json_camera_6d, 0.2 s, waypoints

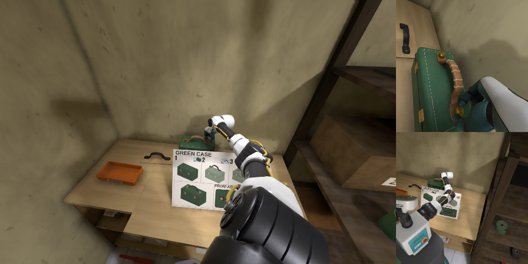R 73 58 959, 0 80 60, -61 -48 63, 5, tips 15 32 124, 16 61 125, 7 45 63, -10 43 56, -22 42 51. Base. Head -54 37. Camera 1568, 0 -80 -60
{"arm": {"position": [0.073, 0.058, 0.959], "rotation": [-0.796, 0.363, -0.485, -0.606, -0.480, 0.635], "gripper": 0.005, "thumb": [0.015, 0.032, 0.124], "index": [0.016, 0.061, 0.125], "middle": [0.007, 0.045, 0.063], "ring": [-0.010, 0.043, 0.056], "little": [-0.022, 0.042, 0.051]}, "base": [0.000, 0.000, 0.000], "head": [-0.951, 0.641]}

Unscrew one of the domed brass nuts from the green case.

{"arm": {"position": [0.073, 0.058, 0.959], "rotation": [-0.884, 0.285, -0.372, -0.468, -0.528, 0.708], "gripper": 0.006, "thumb": [0.015, 0.031, 0.124], "index": [0.016, 0.063, 0.125], "middle": [0.007, 0.045, 0.063], "ring": [-0.010, 0.043, 0.055], "little": [-0.021, 0.042, 0.051]}, "base": [0.000, 0.000, 0.000], "head": [-0.951, 0.641]}
